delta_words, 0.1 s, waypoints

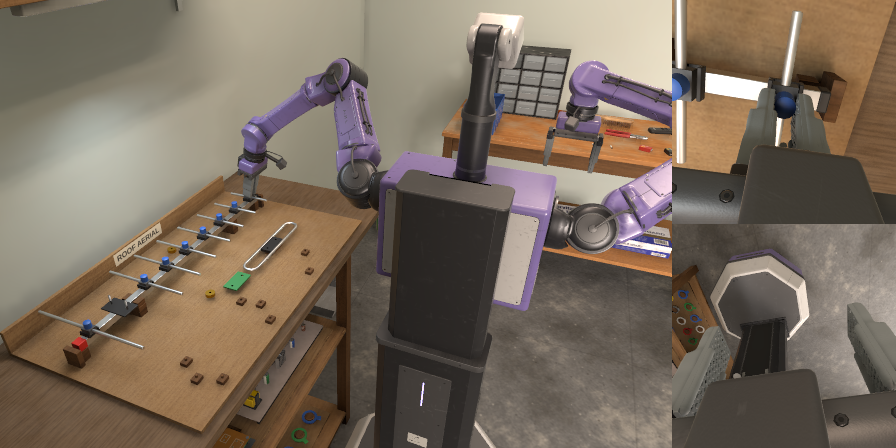R 578 560 1205, -1 100 1, 92 1 -40, 94. L -278 768 1465, -22 97 10, 40 0 92, 16. Base. Camera 859, 0 52 85, 100 1 0

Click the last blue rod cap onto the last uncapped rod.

R left 3 away 4 tipaway 0 L down 6 tipnear 1 tipright 1 close 16 B500500500
